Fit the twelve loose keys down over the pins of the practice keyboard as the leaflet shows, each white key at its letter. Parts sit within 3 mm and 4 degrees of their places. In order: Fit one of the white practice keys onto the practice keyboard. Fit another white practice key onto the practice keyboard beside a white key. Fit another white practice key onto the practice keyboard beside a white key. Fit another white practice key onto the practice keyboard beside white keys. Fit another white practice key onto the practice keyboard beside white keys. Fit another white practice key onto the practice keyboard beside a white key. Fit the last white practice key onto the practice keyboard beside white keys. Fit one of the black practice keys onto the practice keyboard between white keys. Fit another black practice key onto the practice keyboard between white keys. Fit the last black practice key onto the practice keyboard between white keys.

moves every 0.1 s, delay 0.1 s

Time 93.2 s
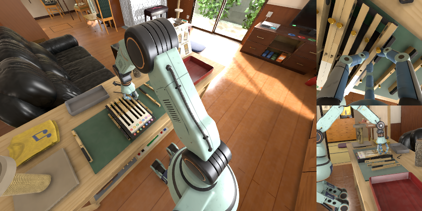C555 R449651370496600505570499572025t500491647i522514646m478514647e496533315

Rt500489500i510506500m490506500
Rt500489497i511507499m489507499
Rt500489497m489506499
Rt500494499i506504500m494503500
Rt500501502i500499501m500499501
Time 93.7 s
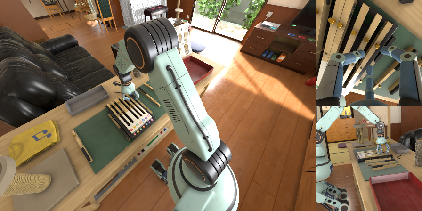C555 R449650370497600505570499572047t500480644i532520646m468520646e496533315

Rt500504502i497497501m503497501
Rt500505501
hold
Ri499499500
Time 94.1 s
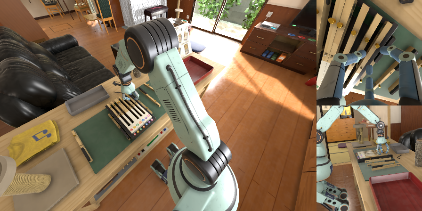C555 R449650370497600505570499572042t500484646i530518647m470518647e496533315

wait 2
R503484500500494500500
R508470501500485500500
R517473503500468499500
R525484505500453499500
